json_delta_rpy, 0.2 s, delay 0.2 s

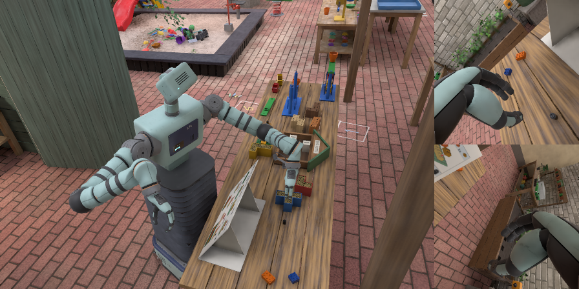R 428 -399 1082, 7 -40 -91, 98 18 0, 42, tips 13 12 104, 20 67 105, 5 67 105. L 611 131 934, 0 0 -100, -55 84 0, 30, tips 12 -19 104, 20 -61 105, 5 -61 105. Base. Camera 1104 -749 1946, -58 56 -59, 73 68 -7

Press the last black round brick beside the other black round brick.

{"right": {"grip": 0.52}, "left": {"position": {"x": -0.9, "y": -1.1, "z": -36.3}}}
